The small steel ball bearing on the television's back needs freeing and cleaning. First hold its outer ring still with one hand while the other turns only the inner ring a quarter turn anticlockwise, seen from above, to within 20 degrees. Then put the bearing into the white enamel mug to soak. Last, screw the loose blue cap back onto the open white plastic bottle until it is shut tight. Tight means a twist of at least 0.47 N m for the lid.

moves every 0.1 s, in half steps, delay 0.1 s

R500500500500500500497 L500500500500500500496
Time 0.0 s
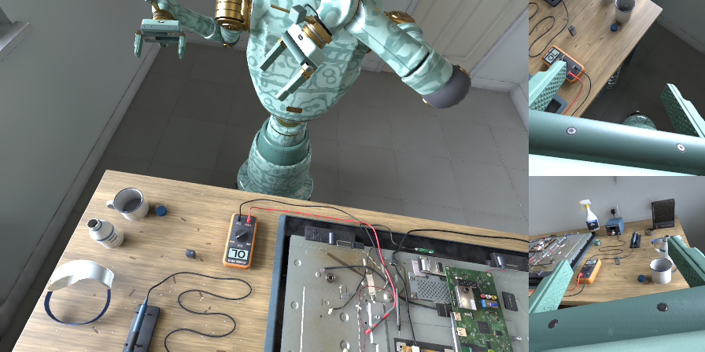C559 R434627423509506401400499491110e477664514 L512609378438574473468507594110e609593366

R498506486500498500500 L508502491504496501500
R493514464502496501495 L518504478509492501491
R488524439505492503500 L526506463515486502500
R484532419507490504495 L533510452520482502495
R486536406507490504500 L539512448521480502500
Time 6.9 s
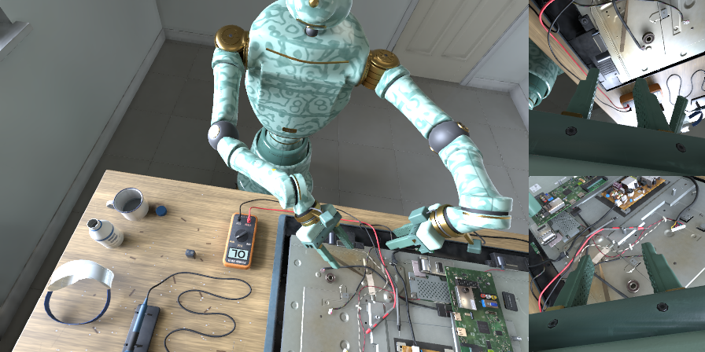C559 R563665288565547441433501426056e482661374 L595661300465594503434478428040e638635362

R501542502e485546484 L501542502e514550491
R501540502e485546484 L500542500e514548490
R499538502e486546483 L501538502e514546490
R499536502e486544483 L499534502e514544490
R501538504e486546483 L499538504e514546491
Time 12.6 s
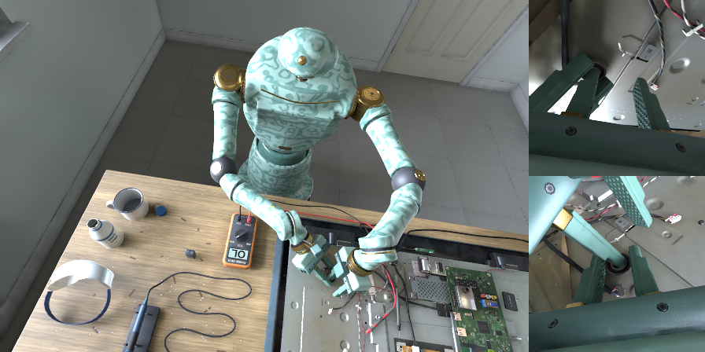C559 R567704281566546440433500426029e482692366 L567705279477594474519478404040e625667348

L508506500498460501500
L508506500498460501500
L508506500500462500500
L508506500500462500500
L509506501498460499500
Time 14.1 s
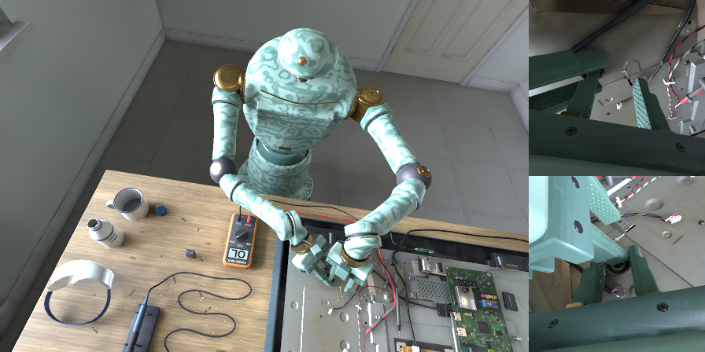C559 R567704281566546440433500426029e482692366 L571703280498594465574478436040e626662348

L506462494
L513448488500498500503
L516434485501494502500
R498502501 L519432486502490506506
R495486504 L514444491504482513500
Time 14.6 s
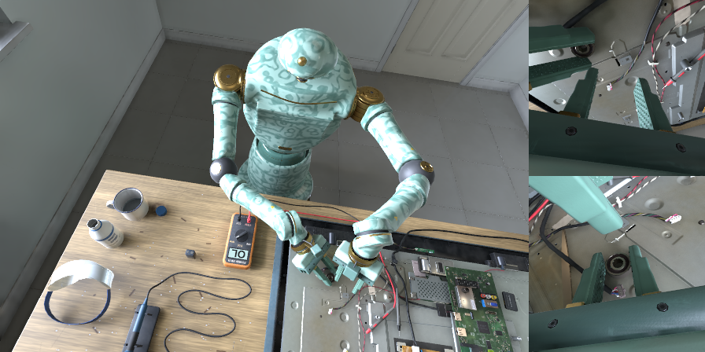C559 R567704281566546440433500426029e482692366 L574691277498594465576479439048e624655348

R486464510502502501500 L510460497505474517506
R469446520511506501500 L504468505506468519500
R451446530521510502500 L501472510508468519506
R430452536528514504500 L502474514508468519500
R418458538530516503500 L501476516508470519506
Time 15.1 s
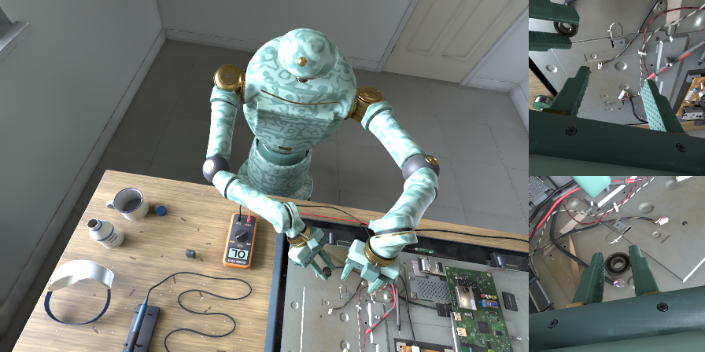C559 R561695285563551441430505429029e475688365 L576682277492595469590493456060e624650348

R419468535526514504500 L501478523508470519500
R424476532522512504500 L497480526510470518506
R420480533520512504500 L499482530510468518500
R412480533520512504500 L496482535510468518503
R406480535520512504500 L495482539512470517500
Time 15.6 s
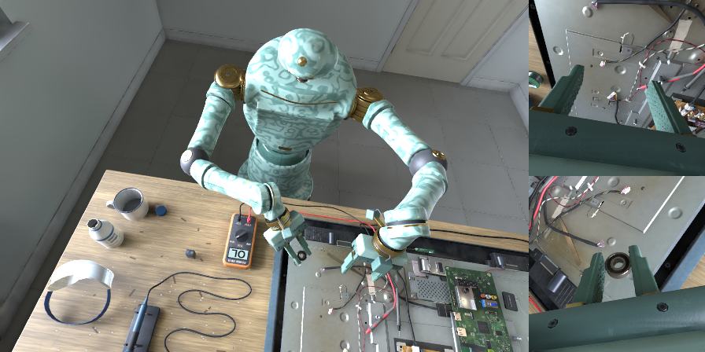C559 R538687295553566447420518442029e455678367 L576676284484595473598513487075e630646351

R408482535520512502500 L496484543512470517500
R413486531518512503500 L495488545514470517500
R415488530516512504500 L494488550514468517500
R409488532516512504500 L494488554514470517500
R401488532516514504500 L492488557513470515500
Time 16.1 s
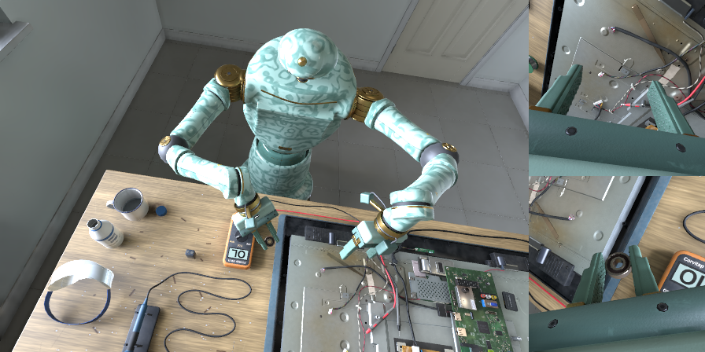C559 R515683304546575452414524455029e439673375 L574672296476595478594528518075e638643355

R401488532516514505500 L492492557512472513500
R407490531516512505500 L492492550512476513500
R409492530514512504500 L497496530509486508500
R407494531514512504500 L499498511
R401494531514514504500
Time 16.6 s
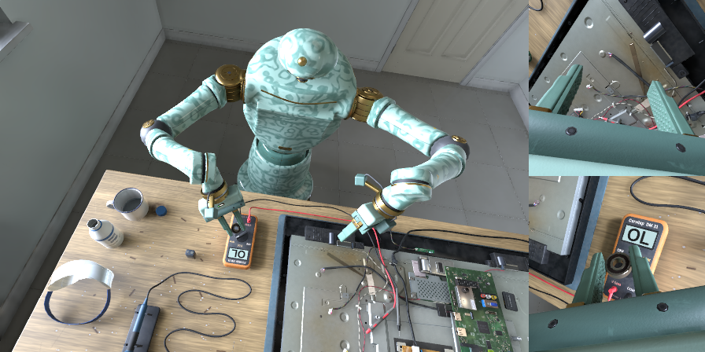C559 R490680312538582457409526468029e426668386 L573670307471594481586534539075e643642359

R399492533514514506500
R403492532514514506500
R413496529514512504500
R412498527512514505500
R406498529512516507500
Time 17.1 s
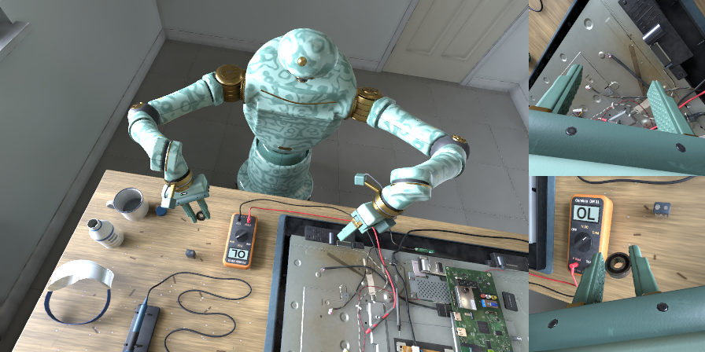C559 R468679319531587463405526481029e418664395 L573670307471594482586534538075e643642359

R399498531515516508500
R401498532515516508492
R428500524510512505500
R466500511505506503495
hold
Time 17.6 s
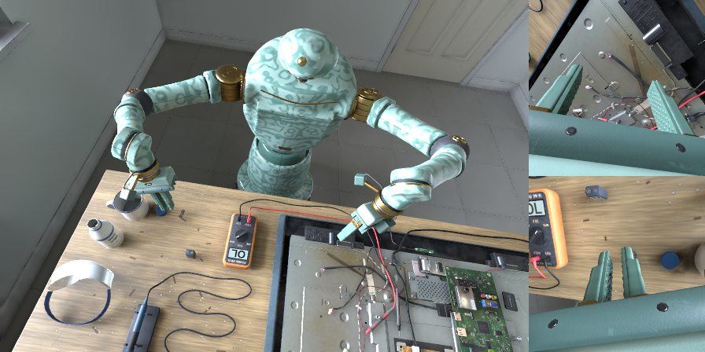C559 R443679327522593470403523498005e412660406 L573670307471594482586534538075e643642359

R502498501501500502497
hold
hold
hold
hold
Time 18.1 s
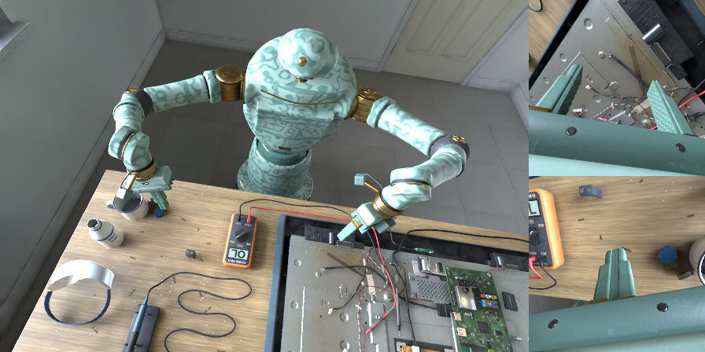C559 R443679327522593470402522498000e412660406 L573670307471594482586534538075e643642359

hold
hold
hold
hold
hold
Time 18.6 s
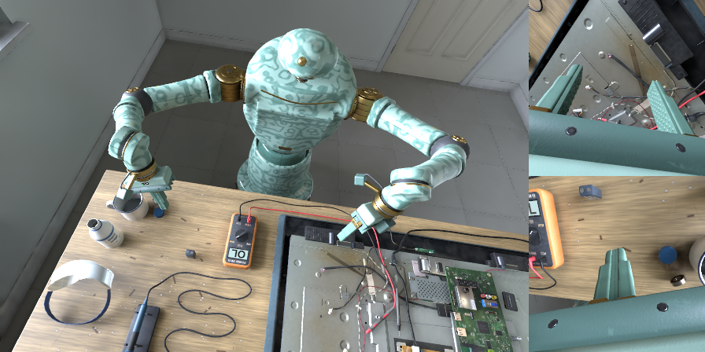C559 R443679327522593470402522498000e412660405 L573670307471594482586534538075e643642359

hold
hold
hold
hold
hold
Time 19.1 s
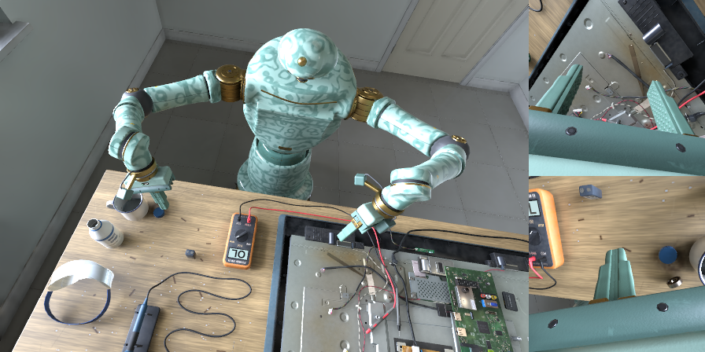C559 R443679327522593470402522498000e412660405 L573670307471594482586534538075e643642359

R489508520496496501509
R478520538492490502518
R471526549491486505500
R471528549491486505509
R473530548491486505500
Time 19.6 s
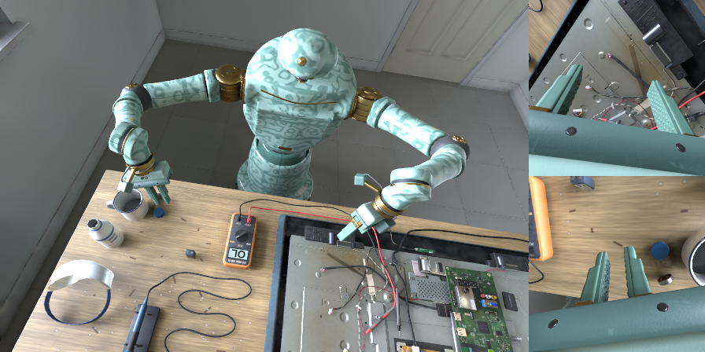C559 R438684335521592467402518490027e408663418 L573670307471594482586534538075e643642359

R474530546491486505510
R474530546491486505500
R476532545489486505508
R477532542489486505500
R477534541489486505500
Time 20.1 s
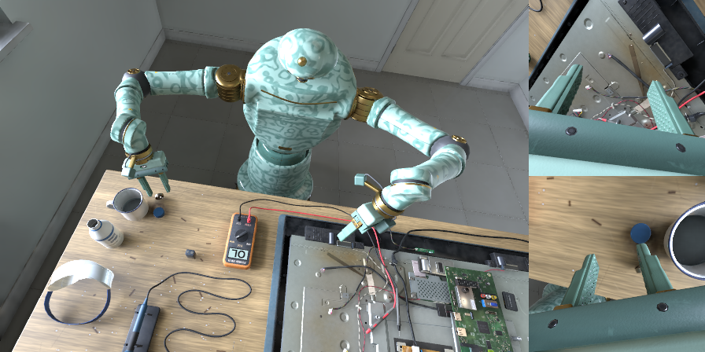C559 R432692346520590461404511476045e405662437 L573670307471594482586534538075e643642359

R478536538489486505500
R480536536490484507500
R481536533490484507500
R482534531492486507500
R489520520495494504500
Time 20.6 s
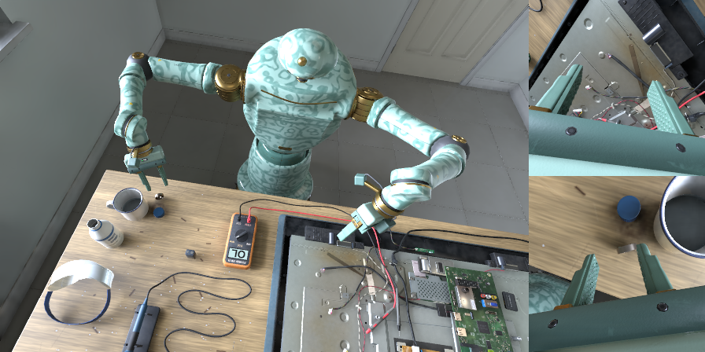C559 R426701354520587455407503463045e406659450 L573670307471594482586534538075e643642359

R496506507
R500500500500500500500
hold
R500500500
R501512491
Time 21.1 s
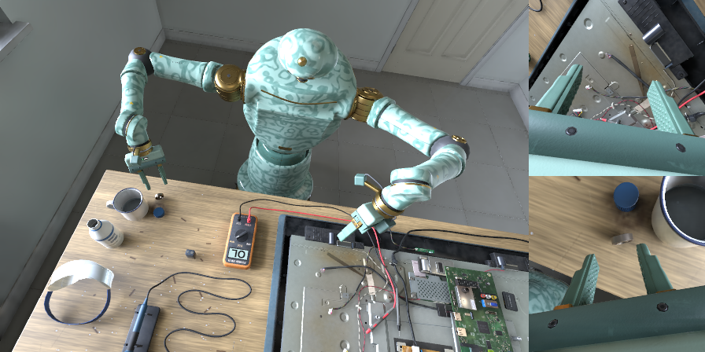C559 R425704356520587454408500460045e407658453 L573670307471594482586534538075e643642359

R501524483500500500496
R502530479
R500530481
R502526485
R503522489
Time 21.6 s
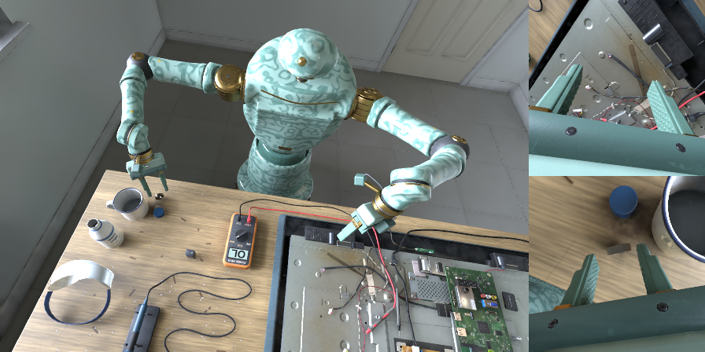C559 R425711352520587454408500460045e406660448 L573670307471594482586534538075e643642359

R505520490
R504518493
R503510497
R502502499500498500500
hold
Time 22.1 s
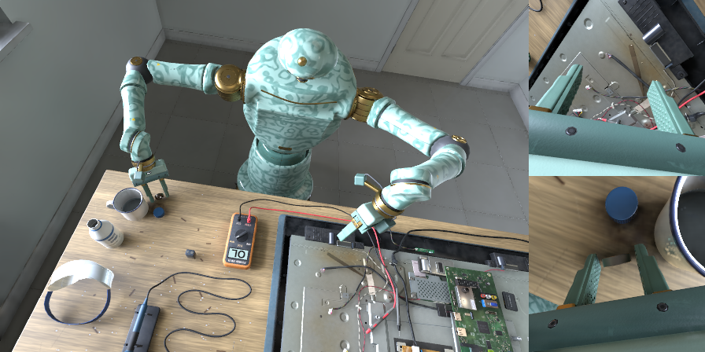C559 R426715349520587454408500460042e405661446 L573670307471594482586534538075e643642359

R501500502500500500491
hold
R502500501500500500491
hold
R500500500500500500491
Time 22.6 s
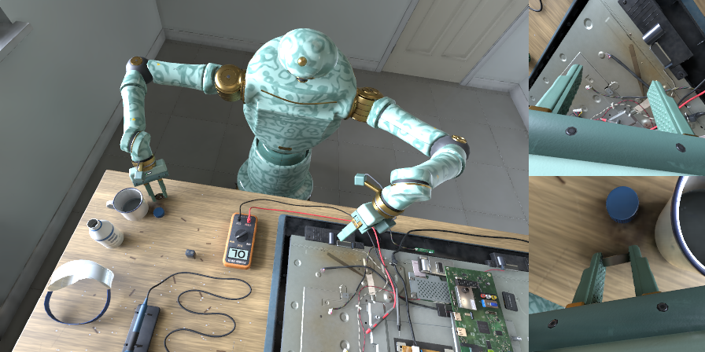C559 R426715349520587454408500460029e405661446 L573670307471594482586534538075e643642359

hold
hold
R505478503
R508456506
R509438508502502499500
R506432506506502500500
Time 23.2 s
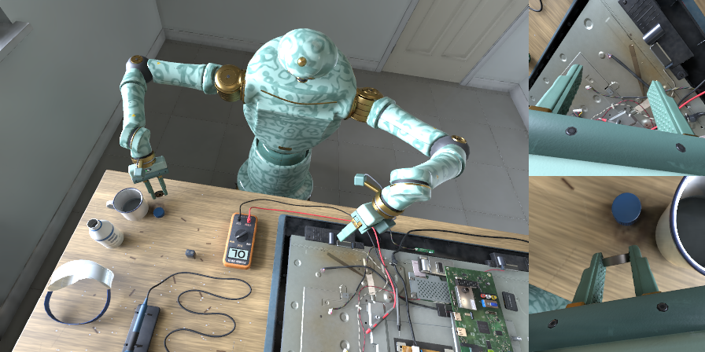C559 R427709350520587454408500460029e406661446 L573670307471594482586534538075e643642359

R499434502511504503500
R493442496514508504500
R487446491516510504500
R479450487516510505500
R472456484519512507500
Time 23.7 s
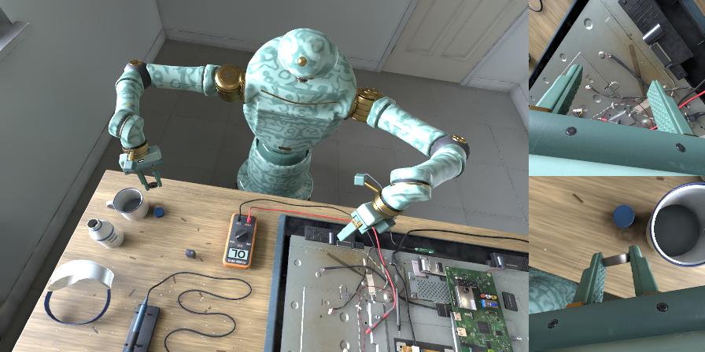C559 R425692350515592464406503467029e405662437 L573670307471594482586534538075e643642359

R466462479519512507500
R461470476519514507500e507494435
R459478475519514509500
R456484472519512509500
R455494470517512509500
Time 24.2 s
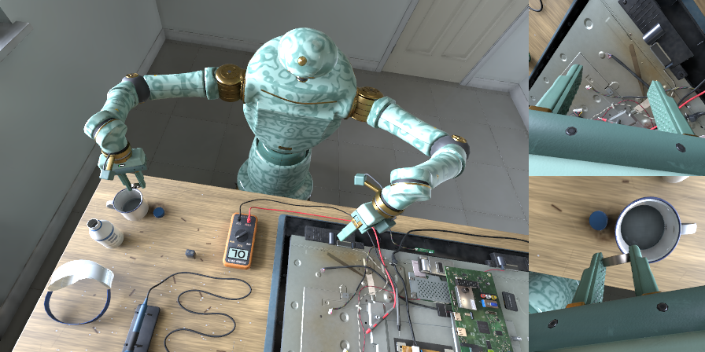C559 R415684344508598480402503479029e407661420 L573670307471594482586534538075e643642359

R454500472516512510500
R459500477516510510500
R475500487
R490500495503502503500
hold
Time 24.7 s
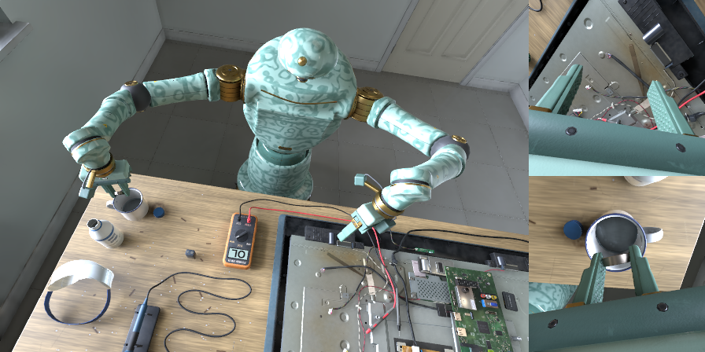C559 R407685338502599490401500486029e411658410 L573671307471594482586534538075e643642359

hold
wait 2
R505522503
R509544501
R508558500
R506560500
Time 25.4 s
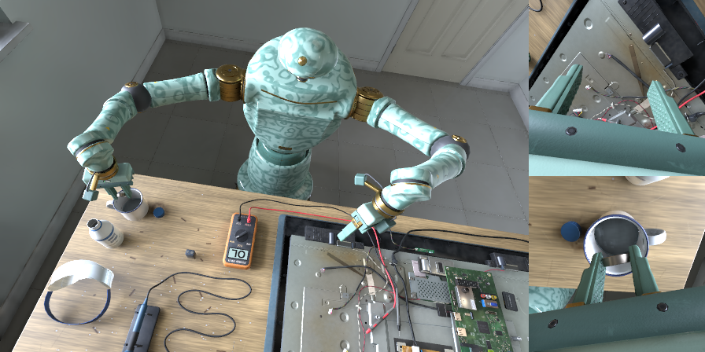C559 R408691338501599490401500486029e410662412 L573670307471594482586534538075e643642359

R503560503
R503560503498500499500
R502558501
R501554502
R501542502
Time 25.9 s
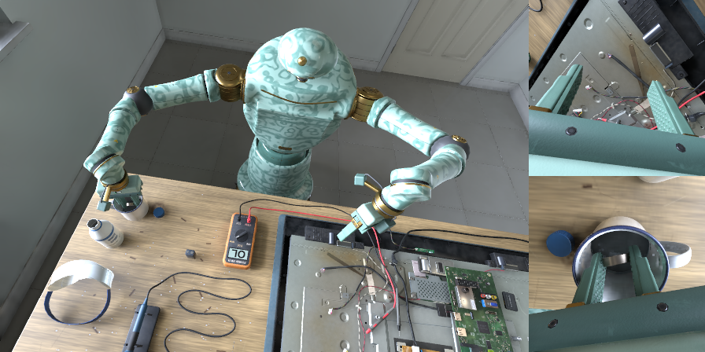C559 R409706338502599489401500486029e409667414 L573670307471594482586534538075e643642359

R501530504
R501514502
R501504502
hold
hold
